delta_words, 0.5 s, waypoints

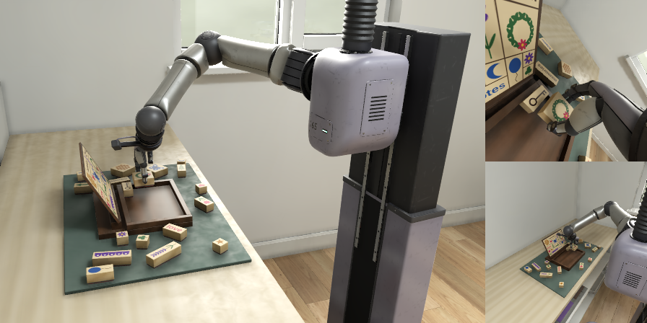R -251 505 1154, 0 100 0, -34 0 94, 47, tips 12 8 105, 20 69 106, 5 68 106, -8 35 49. Base. Camera 580, 1 37 93, 100 -3 0

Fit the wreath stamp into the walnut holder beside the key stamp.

R down 24 tipaway 0 close 15t500507500i500499500m500496500r500500500 B500500500
